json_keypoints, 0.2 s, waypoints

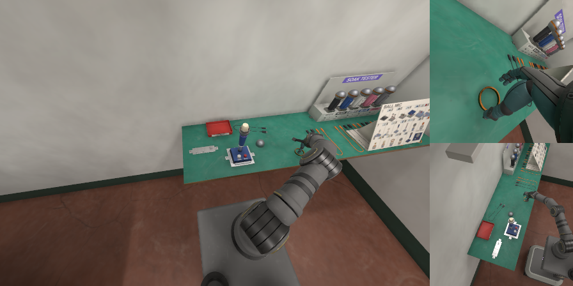R 454 -499 828, 0 1 -100, 64 -77 -1, 70, tips 13 -2 104, 20 81 106, 6 80 105. Base. Camera 14 143 1557, 62 -12 -78, -18 -98 0
{"arm": {"points": [453.6, -499.3, 947.7, 424.8, -464.0, 828.0, 482.3, -533.1, 827.5], "thumb": [12.7, -1.9, 104.4], "index": [20.5, 80.8, 105.6], "middle": [5.7, 80.4, 105.2]}, "base": [0.0, 0.0, 0.000]}

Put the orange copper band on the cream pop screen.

{"arm": {"points": [453.2, -505.1, 944.2, 424.8, -470.4, 824.2, 481.6, -539.9, 824.3], "thumb": [12.7, -1.8, 104.5], "index": [20.4, 80.8, 105.6], "middle": [5.6, 80.6, 105.2]}, "base": [0.0, -0.1, 0.000]}
